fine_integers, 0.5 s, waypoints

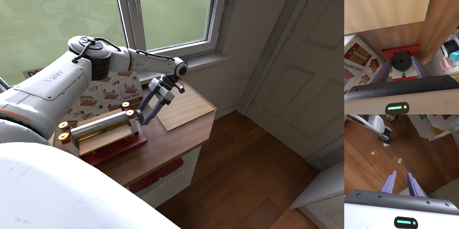R 360 -339 1062, 0 0 -100, 97 23 0, 40. L 428 360 943, -61 35 -71, -50 -87 0, 71. Head 30 45. Camera 140 41 1363, 61 35 -71, 50 -87 0
36043,-33943,106160,19426,24662,61,4003,42762,36012,94276,-26496,7053,10857,7090,5244,7856

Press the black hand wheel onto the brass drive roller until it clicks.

36054,-33969,106140,19431,24660,58,4003,41065,36951,94376,-26500,7035,10888,6108,5242,7856
